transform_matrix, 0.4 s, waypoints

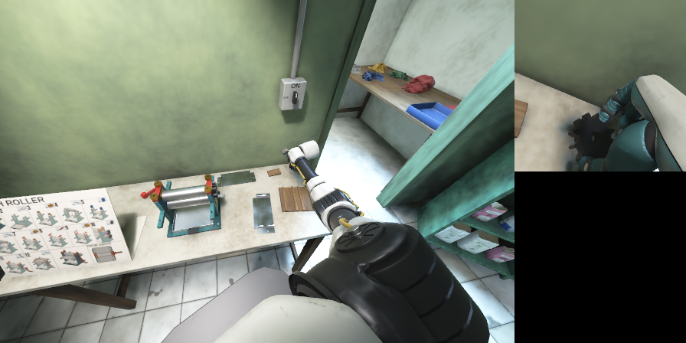R 501 -598 43, 1 2 -100, 81 -59 -1, 26, tips 15 17 124, 16 73 125, 7 44 63, -10 43 56, -22 42 50. Base. Head -34 47. Camera 58 -51 720, 56 -38 -73, -56 -83 0
matrix: 0.590 0.808 0.007 0.501 0.807 -0.590 0.022 -0.598 0.022 -0.008 -1.000 0.043; gripper: 0.026; thumb: 0.015 0.017 0.124; index: 0.016 0.073 0.125; middle: 0.007 0.044 0.063; ring: -0.010 0.043 0.056; little: -0.022 0.042 0.050
base: 0.000 0.000 0.000
head: -0.594 0.820

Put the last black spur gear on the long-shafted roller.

matrix: 0.510 0.842 0.176 0.489 0.724 -0.531 0.441 -0.500 0.465 -0.097 -0.880 0.077; gripper: 0.011; thumb: 0.017 0.039 0.120; index: 0.018 0.051 0.119; ring: -0.010 0.044 0.056; little: -0.021 0.041 0.051
head: -0.592 0.819
